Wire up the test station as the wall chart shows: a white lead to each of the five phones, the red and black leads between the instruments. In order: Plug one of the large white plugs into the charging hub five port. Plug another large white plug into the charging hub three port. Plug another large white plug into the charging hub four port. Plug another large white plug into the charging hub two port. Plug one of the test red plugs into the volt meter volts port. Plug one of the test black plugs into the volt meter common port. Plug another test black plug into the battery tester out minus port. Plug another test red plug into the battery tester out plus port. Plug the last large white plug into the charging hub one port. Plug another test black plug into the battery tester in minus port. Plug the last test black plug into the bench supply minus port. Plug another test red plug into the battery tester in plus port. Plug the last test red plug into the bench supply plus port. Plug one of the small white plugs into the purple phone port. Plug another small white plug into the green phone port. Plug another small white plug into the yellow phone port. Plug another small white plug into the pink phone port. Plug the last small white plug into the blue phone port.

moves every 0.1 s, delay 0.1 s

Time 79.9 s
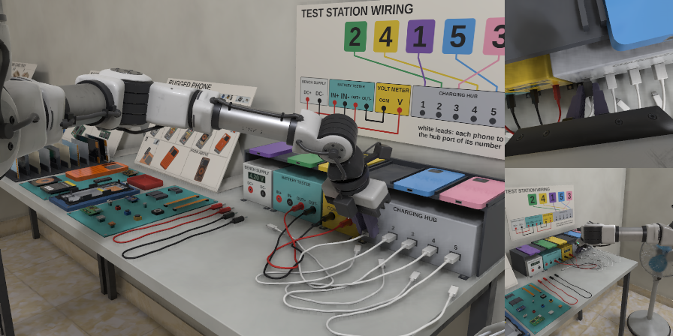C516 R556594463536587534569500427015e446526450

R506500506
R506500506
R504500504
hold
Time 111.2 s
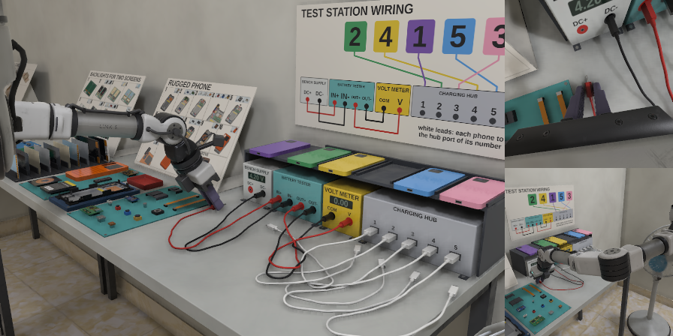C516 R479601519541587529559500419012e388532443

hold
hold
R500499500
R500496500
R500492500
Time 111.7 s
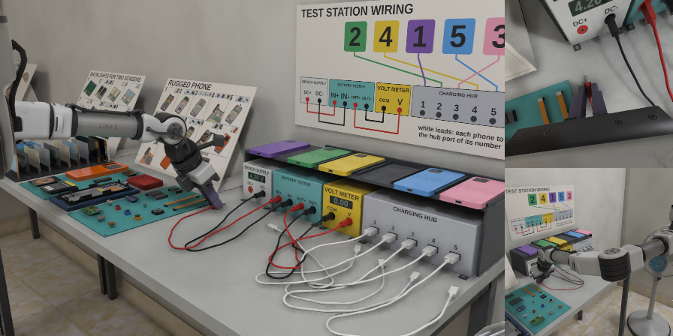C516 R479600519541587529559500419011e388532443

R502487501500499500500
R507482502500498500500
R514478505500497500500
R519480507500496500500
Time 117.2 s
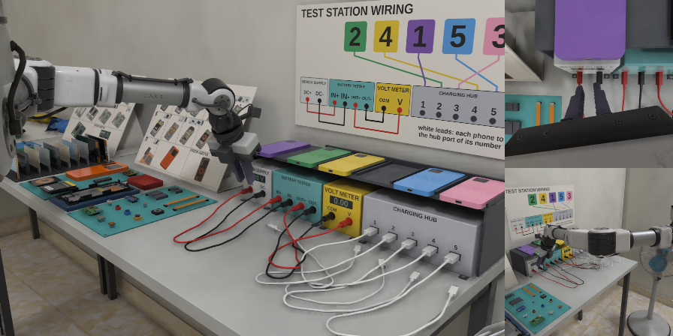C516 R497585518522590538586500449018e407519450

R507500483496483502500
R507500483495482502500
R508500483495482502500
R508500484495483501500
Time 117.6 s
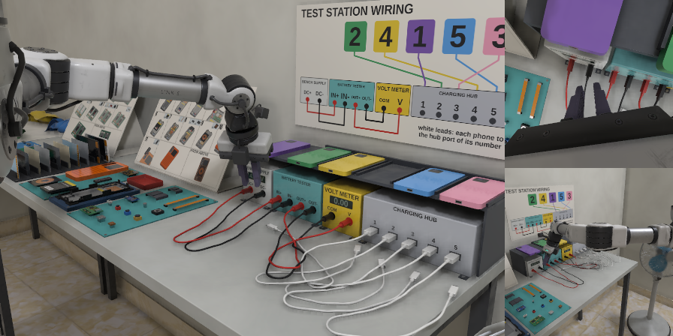C516 R500585510509593536597500474018e413517452

R507500484495483501500e516496502
R507500483495482501500e515495501
R507500483496482501500e515496501
R507501483496483500500e513499501
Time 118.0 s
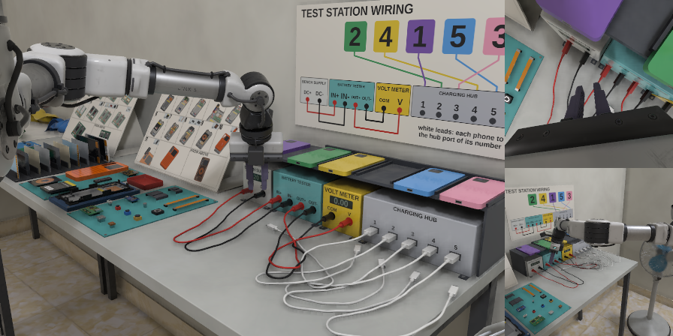C516 R503585503499595531600501501018e420515452

R507500484495483499500
R508501484495483499500
R508501484495482499500
R508502483496482499500
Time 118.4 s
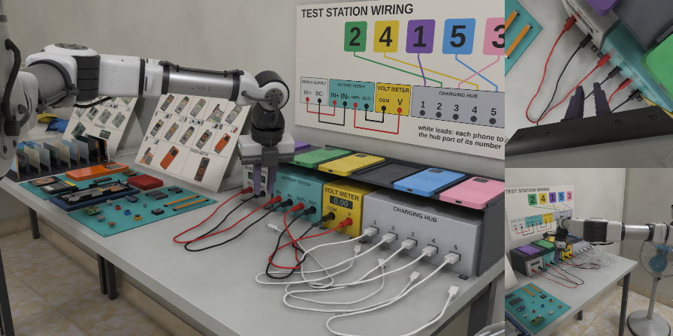C516 R506585496493597523596500527018e426516453

R507504483496483499500
R507508484496484499500e509504500
R506511487496486498500e506504500
R504511490497489498500
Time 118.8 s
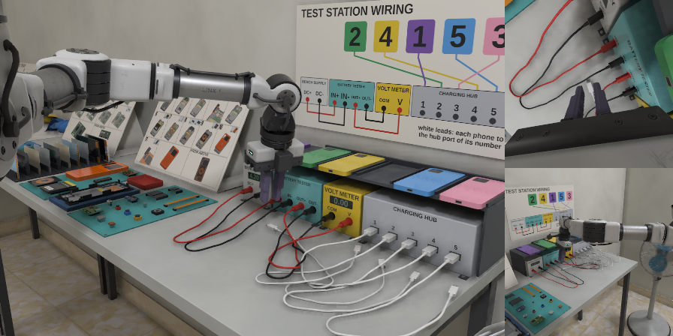C516 R509588489491598515587501550018e429518453

R503509493498492499500
R502506496
R501503498500499500500
hold
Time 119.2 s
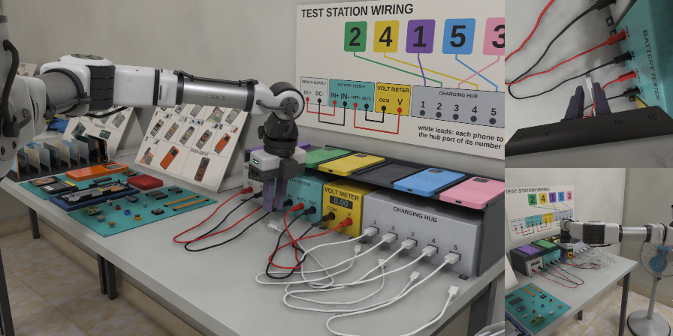C516 R510591487490599513583501556018e430520453

hold
R500503501498500499500
R499508500497501497500
R499514500496502497500
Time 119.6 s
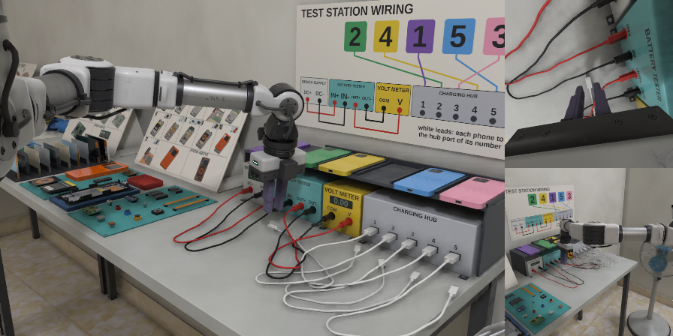C516 R510593487492599511583500556018e429522453

R499517500496503497500
R499517500497502498500
R499514500
R500509500
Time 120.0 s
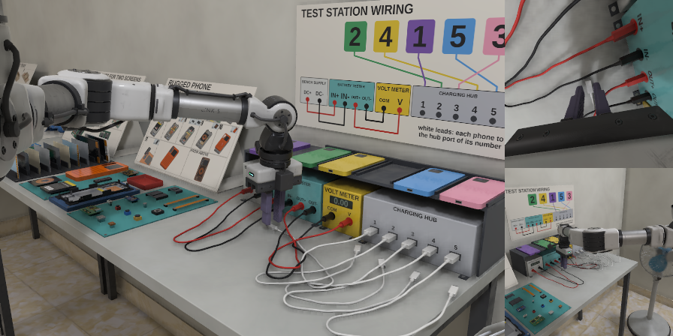C516 R510600487495600506585501553018e428527453

R500506500500500499500
hold
hold
hold
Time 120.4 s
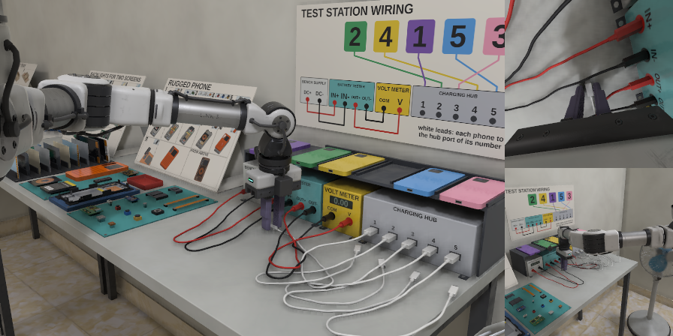C516 R510601487496600506585500553018e428528453

R500500500500500500482
hold
hold
hold
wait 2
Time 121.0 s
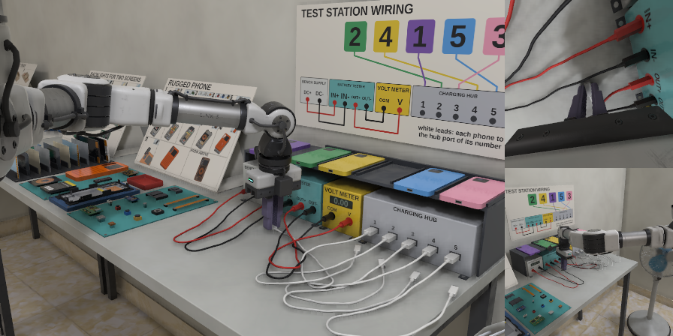C516 R510601487496600506585500553011e428528453

R500498500
R500495500
R500490500e502492501
R500485500e501489501
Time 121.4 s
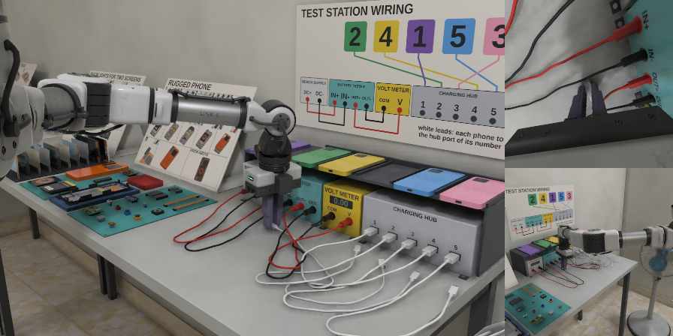C516 R510599487496600506585500553011e428526453

R499481501500502500500e500489501
R497480503500505500500e496489501
R494480505500510500500
R492483506500514501500
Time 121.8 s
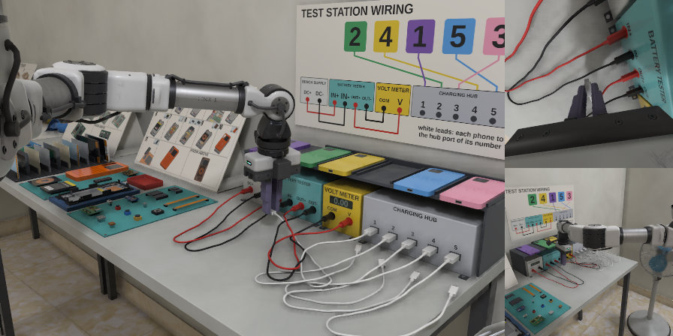C516 R508591488497600507589500546011e426521453

R490485508501516501500
R489488509501518500500
R489488509501519500500
R489488509501519500500e489492499
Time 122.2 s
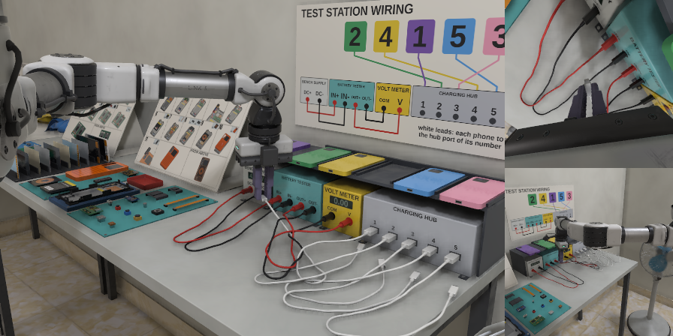C516 R504585492498600509598500521011e421519453

R489488509501519501500e488491498
R488487510501519500500e490493499
R488487512501519500500e488495498
R488488513501519500500e489495498
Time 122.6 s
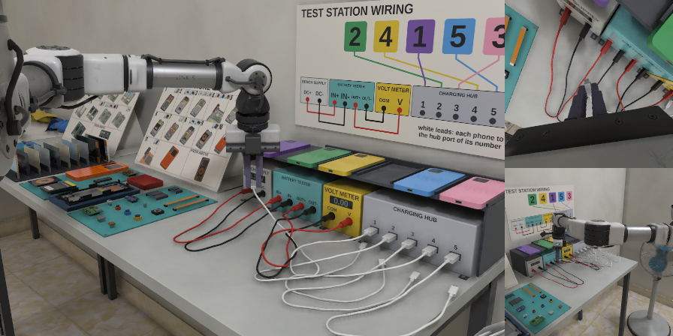C516 R499579496501599510600500492011e416516452

R488488516502519500500
R488487518502519500500
R488487520501519500500
R488488520501519500500
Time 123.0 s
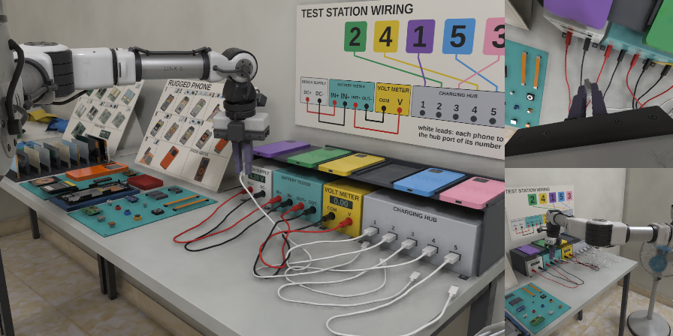C516 R494574504504599512593500464011e413514451

R488488520501519499500
R489488520501519499500e497497499
R493490519501517499500e502497500
R500493518502515500500e510498502
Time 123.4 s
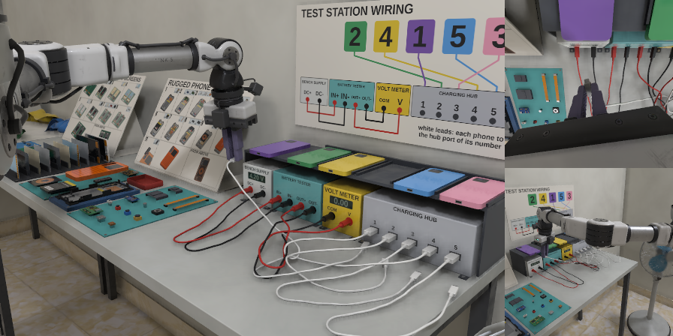C516 R489569513509599511580500440011e412514451

R508498515501513500500e517501503
R516502513501510500500e522503503
R520504511501506500500e524505502
R519504509501503500500e524502502
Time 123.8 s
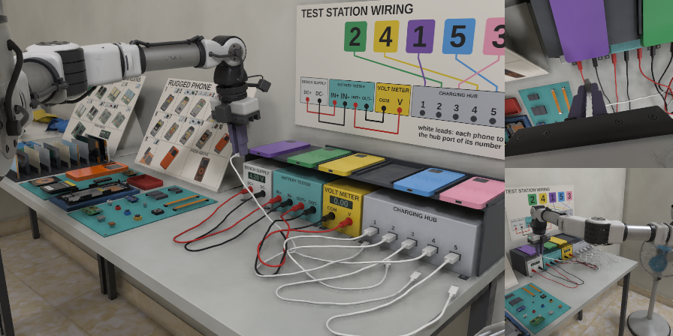C516 R495569519510599510569500428011e422515452

R514503507501502500500
R508501505
R503500502500500499500
hold
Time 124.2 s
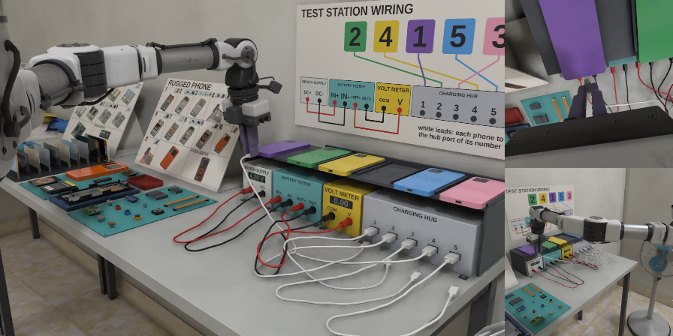C516 R499570521511599511568500427011e427515453

R501500500
hold
R500500500
hold
R500500501
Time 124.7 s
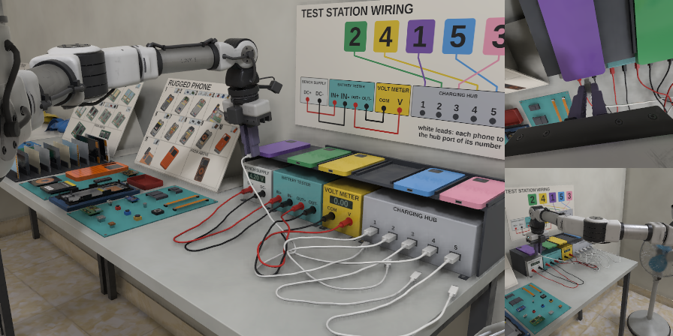C516 R499570521511599511568500427011e427516452

R501501502500501501500
R502501503
R503501504
R504500504
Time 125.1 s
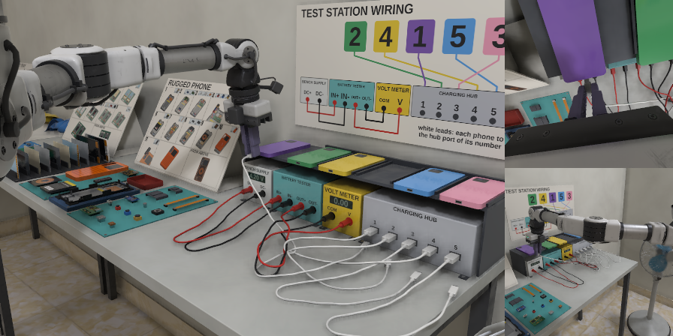C516 R500571521510599510568501426011e429516452

R504500504
R504500504
R505500505
R505500505
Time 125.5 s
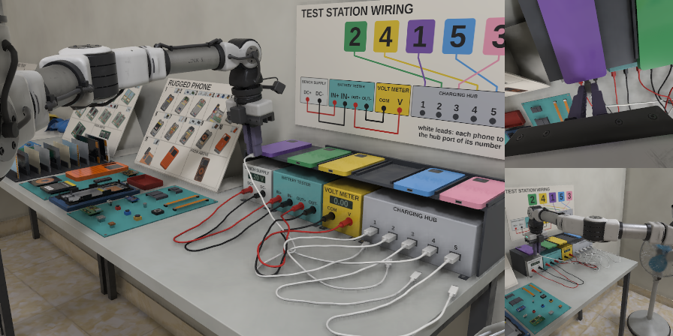C516 R501571523510599510568501426011e433516452

R506500505
R505500504
hold
hold
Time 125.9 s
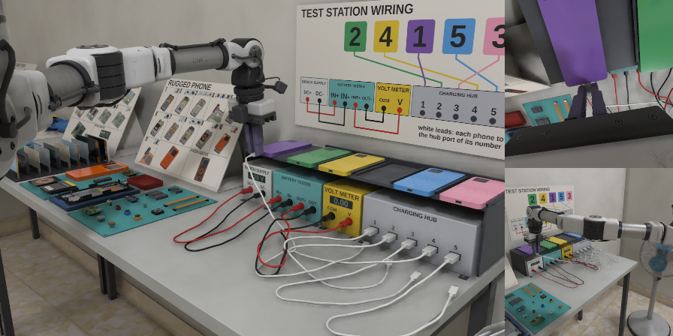C516 R502571523509599509568501426011e435516452

R503500502
R502500501
R500500500
R499500499
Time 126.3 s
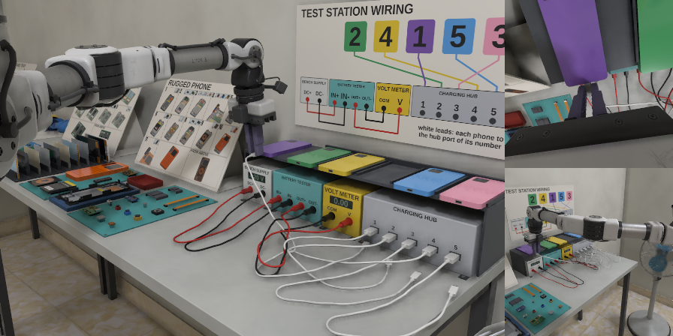C516 R502571523509599510568501427011e433516452

hold
hold
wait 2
R500500500500500500510
R500500500500500500505
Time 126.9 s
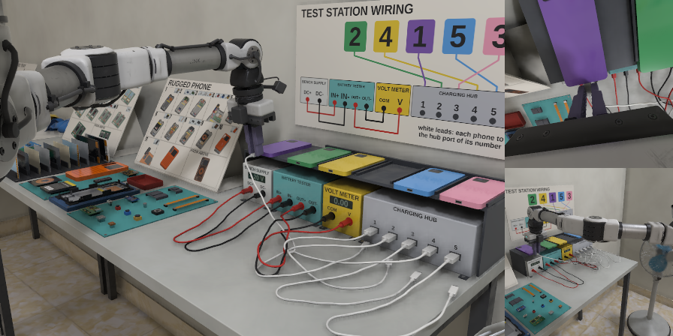C516 R502571523510599510568501426011e432516452

hold
hold
R500499499
R499497499
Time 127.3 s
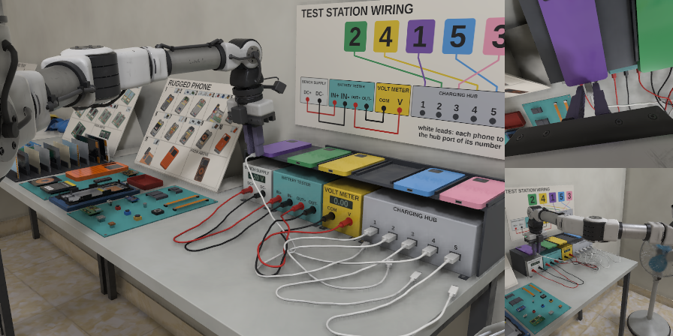C516 R502570523510599510568501426016e432516452

R499493498
R500489496
R501488489
R503489480e486490500
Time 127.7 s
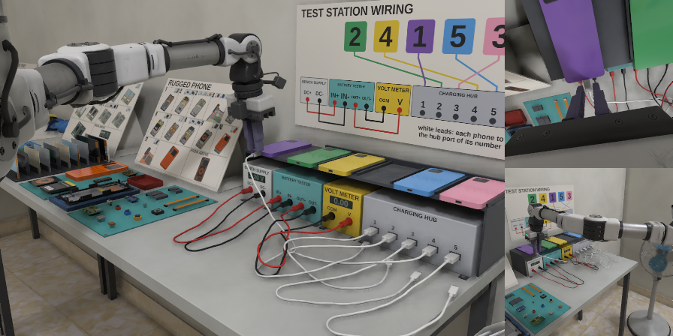C516 R502566521510599511568501426016e430514452

R507492470499501501500
R510496460
R512499454499502501500
R512500452e486496499
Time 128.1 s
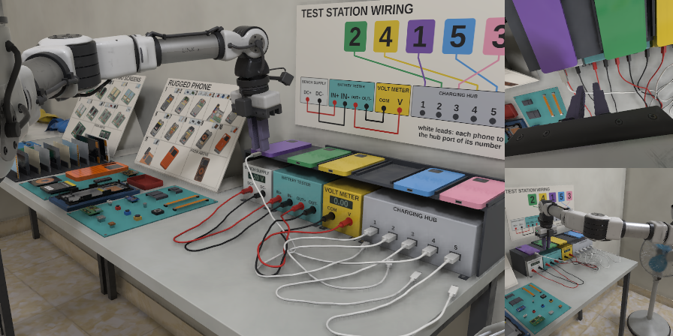C516 R506564504510599510566501425016e422512452

R512500450499502500500e489495499
R512501450499502500500e492496499
R513502451498502501500e497496499
R514502451
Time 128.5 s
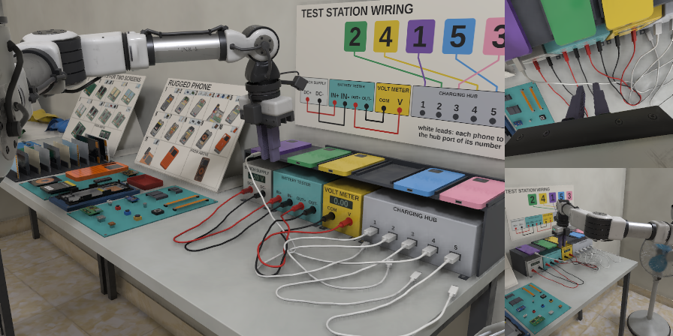C516 R511564483509599509564501424016e418509451

R515505452499502501500
R515510455499502501500
R517516459499502501500
R519522462499502500500e517507502
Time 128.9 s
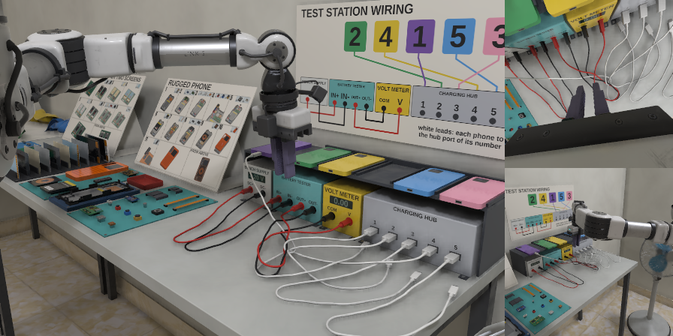C516 R517568463508599508562501422016e422511452

R521527462499502500500e520509502
R521528463499502501500e524510501
R520529465
R519530469499502500500
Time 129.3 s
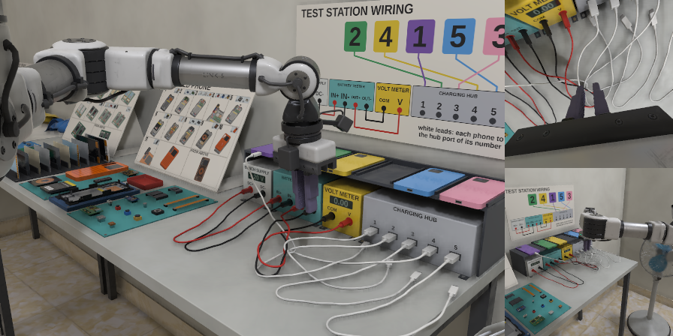C516 R526581447507599507560501420016e432515452

R515529474
R511528481
R507523489e510511500
R502517496e505505500
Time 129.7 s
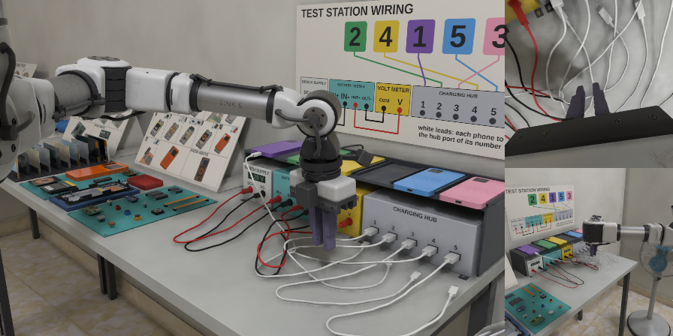C516 R531592438508600506559500419016e438522452

R500509499
hold
R500500500
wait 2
R502504500
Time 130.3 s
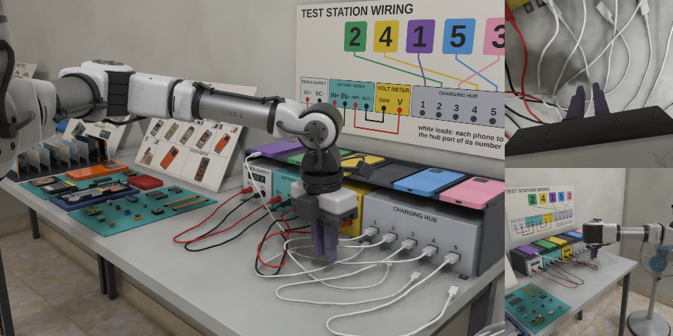C516 R531595438508600506559500419016e439522452

R503508500
R503511500500501500500
R502513500
R501511500
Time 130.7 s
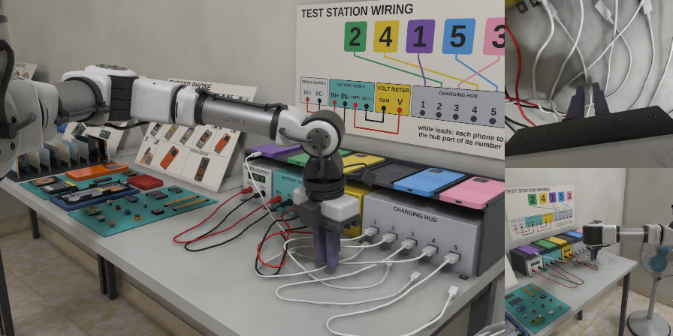C516 R532599437508600506558500419016e440525452

R501507500
R500503500
hold
R500500500
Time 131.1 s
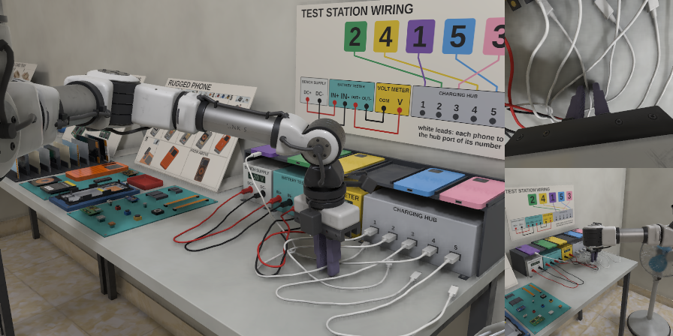C516 R532601438508600506558500419016e440526452

hold
R500500500500500500484
hold
hold
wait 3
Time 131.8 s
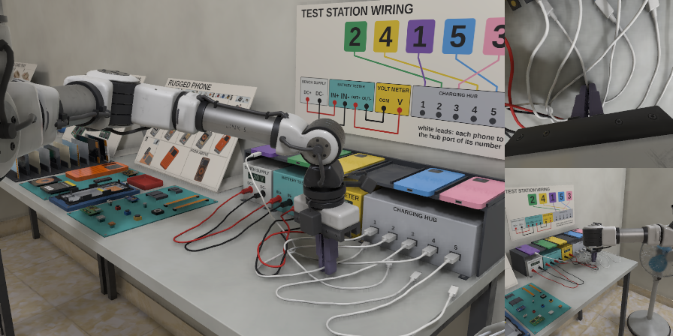C516 R532601438508600506558500419002e440526452

hold
hold
R499498499
R498495498
R496492497
